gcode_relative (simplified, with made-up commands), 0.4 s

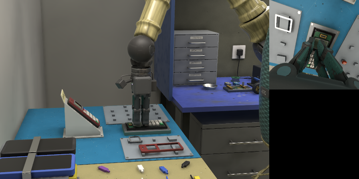R 604 -38 46, 0 0 -100, 3 -100 0, 11. Camera 754 1124 440, -11 -96 -25, -99 11 0

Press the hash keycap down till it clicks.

G91 G1 X-0.8 Y-0.4 Z-2.2 A0.0 B0.0 C0.0 S0.0
